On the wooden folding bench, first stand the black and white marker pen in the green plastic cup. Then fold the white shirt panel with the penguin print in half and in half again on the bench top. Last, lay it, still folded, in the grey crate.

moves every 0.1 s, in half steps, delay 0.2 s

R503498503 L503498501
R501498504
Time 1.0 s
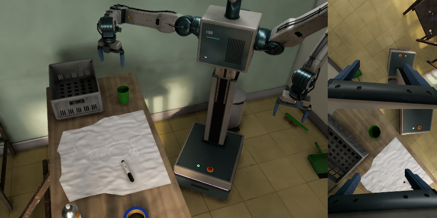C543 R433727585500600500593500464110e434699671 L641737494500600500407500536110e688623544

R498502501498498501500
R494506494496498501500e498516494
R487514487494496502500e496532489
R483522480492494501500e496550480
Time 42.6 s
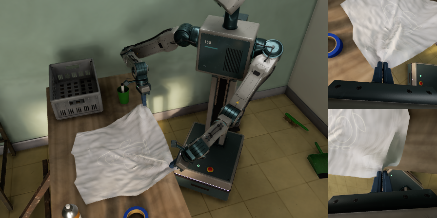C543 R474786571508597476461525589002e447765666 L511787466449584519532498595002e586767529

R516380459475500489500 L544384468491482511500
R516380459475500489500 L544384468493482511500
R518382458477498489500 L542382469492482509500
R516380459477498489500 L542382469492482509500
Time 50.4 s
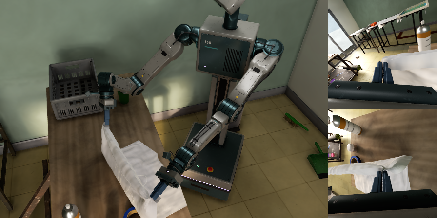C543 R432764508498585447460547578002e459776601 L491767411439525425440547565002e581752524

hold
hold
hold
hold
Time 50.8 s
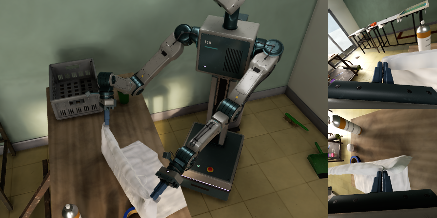C543 R432764508498585447460547578002e459776601 L491767410439525425440547565002e581752524

hold
hold
hold
R515510508503500503500 L514508510506502498500
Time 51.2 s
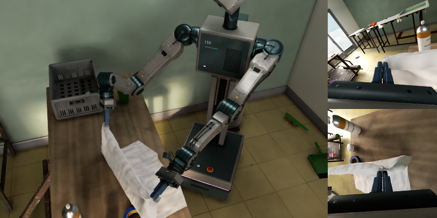C543 R432764508498585447460547578002e459776601 L491767410439525425440547565002e581753524

R527524516506500506500 L527522518511502494500
R547544528511502507500 L544542530518502492500
R559556539513504508500 L556556536523502488500
R570570544513504508500 L565566544529504486500
R573576547513502508500 L570572544531504485500
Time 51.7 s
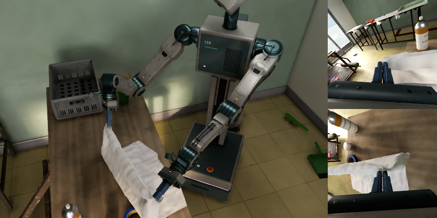C543 R436768510495587450459544580002e462779602 L495771413439531427442545568002e582759526

R572580546513500506500 L568576545529504486500
R570584544510500505500 L565578542527504487500
R566588541509500503500 L561580539525504487500
R563590538509502503500 L558582535525502487500
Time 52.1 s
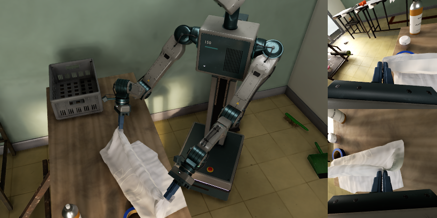C543 R448782518490590457458535584002e471791609 L506784420441549436447536577002e587771531

R561590537509502501500 L556584534523502488500
R558592535509500501500 L552582531523502488500
R553588533509500501500 L550580530522504489500
R546584529507500502500 L545576527520502489500
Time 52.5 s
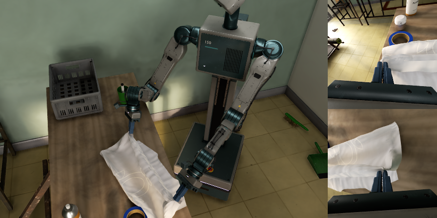C543 R459798525488592462458530586002e483801617 L516799427444562445451528582002e592779535

R539576523506500500500 L539572523518502490500
R532566519504500501500 L529564518516502492500
R523548513504500501500 L522548514513502494500
R514530510503500501531 L515530508507500496522
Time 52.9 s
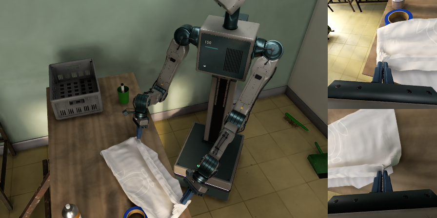C543 R467812530488593466458526587002e495808624 L523812431447571454453521586002e596783536

R507514508 L512512504
R501504510500500500540 L511504501502500499533
R496496514500500500540 L515496499
R493494517500500500539 L518494496
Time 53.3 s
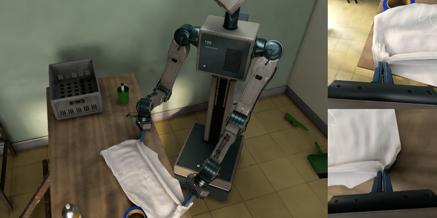C543 R470821533487594468458524587002e500811627 L527820433450576459455517588006e598784535

R494494519 L520492496
R494492521 L520492496
R496484518 L519484500
R499474515 L518474503
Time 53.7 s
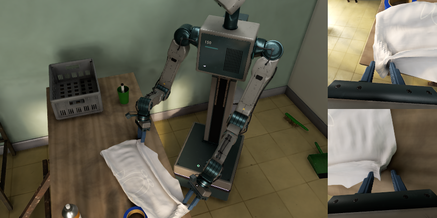C543 R469821535488594468458524587042e498810630 L529820433450577460455516588035e600784535

R501458510 L515458508
R505444509 L516444509
R505434509 L516434511
R506434511 L515436512
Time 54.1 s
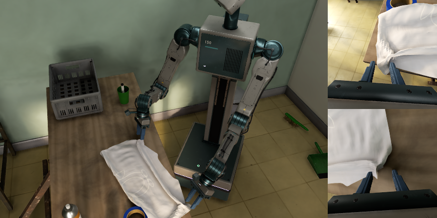C543 R468817538488594468458524587048e494809632 L532816433450576460455516588035e601785535

R503454508 L511454509
R504476505
R503492501
hold
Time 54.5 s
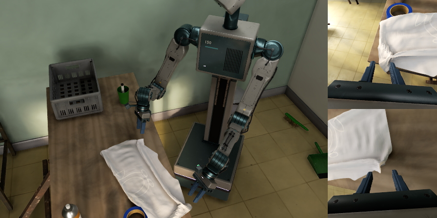C543 R469807539487594468458524587048e490807629 L534806435450576460455516588035e601786536

hold
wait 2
L501498502
L500498500
hold
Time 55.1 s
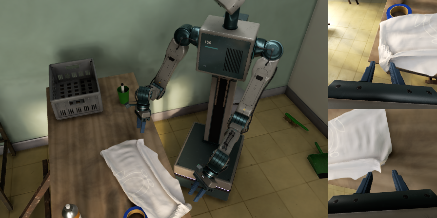C543 R469806539488594468458524587048e490807629 L535805435450577460455516588035e601786536

hold
hold
R499496484501500502500 L491496511501506502500
R496496463501498504500 L480496523505514503500
R492496437504496505500 L466496539508524506500
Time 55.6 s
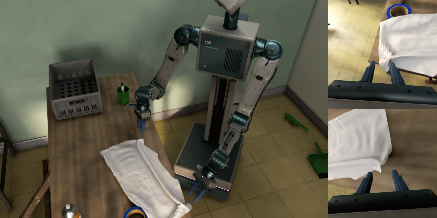C543 R469806539488594468458524587048e490807629 L534806434450577460455516588035e601785536

R490496419504494505500 L460496549511532507500
R488496407504494507500 L452496558513536508500
R489494403504492507503 L449496561516538509503
R488496401504492507500 L447496564516540509500
